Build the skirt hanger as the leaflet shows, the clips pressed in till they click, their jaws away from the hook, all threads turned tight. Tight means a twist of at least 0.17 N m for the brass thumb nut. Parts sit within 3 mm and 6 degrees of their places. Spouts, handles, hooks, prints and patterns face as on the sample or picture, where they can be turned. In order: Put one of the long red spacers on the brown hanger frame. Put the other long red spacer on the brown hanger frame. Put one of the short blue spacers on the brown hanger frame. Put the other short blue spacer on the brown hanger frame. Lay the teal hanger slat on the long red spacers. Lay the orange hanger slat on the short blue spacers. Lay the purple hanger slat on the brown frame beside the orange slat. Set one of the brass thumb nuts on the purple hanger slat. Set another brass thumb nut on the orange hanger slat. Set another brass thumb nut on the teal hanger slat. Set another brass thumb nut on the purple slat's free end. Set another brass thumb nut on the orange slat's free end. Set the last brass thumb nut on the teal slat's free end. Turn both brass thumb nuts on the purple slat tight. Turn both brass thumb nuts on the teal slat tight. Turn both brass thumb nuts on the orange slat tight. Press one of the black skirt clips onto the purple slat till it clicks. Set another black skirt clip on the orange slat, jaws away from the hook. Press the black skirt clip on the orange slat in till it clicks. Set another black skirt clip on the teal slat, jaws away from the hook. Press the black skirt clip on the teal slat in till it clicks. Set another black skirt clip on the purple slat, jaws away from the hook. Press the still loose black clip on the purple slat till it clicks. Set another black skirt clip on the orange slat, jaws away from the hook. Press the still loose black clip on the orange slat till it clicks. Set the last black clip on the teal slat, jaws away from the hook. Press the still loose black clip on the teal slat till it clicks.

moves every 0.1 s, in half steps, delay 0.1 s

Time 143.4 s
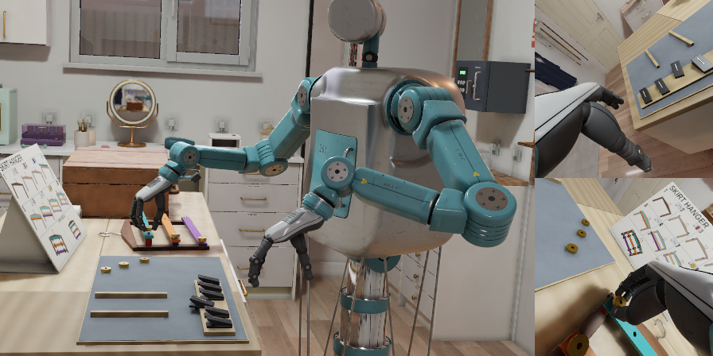C509 R424615748500600500412500452017t515531624i524563625m506564625e506569797 L512600593500600500592500540096t515512623i521394624m504394625e604562580

R502508499
R500508500t500510497m500494498
Rt500511497i499497499
Rt501512497i499496499m500493498
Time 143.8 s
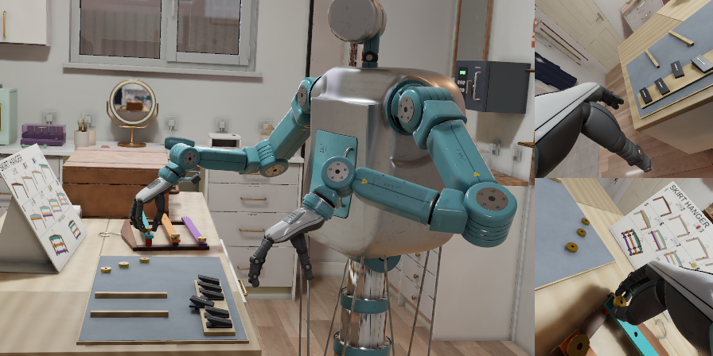C509 R424615748499600500412499452017t514531624i524562625m506564624e507569797 L512600593500600500592500540096t515512623i521394624m504394625e604562580

hold
hold
R502498499
R503490501
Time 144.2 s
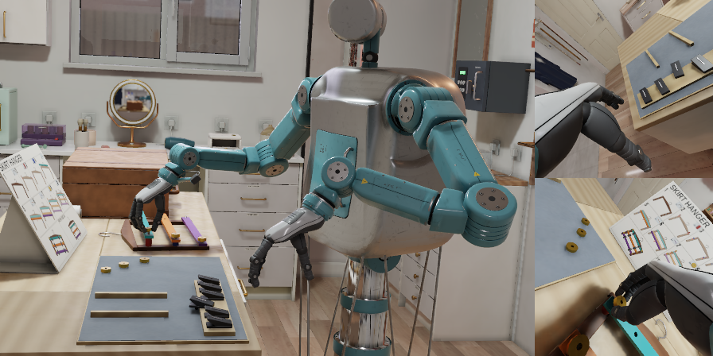C509 R424615748499600500412499452016t514531624i524562625m506564625e507569797 L512600593500600500592500540096t515512623i521394624m504394625e604562580

R500478500
R500470500t500508498i500498500m500495498
R500470500
R500476500
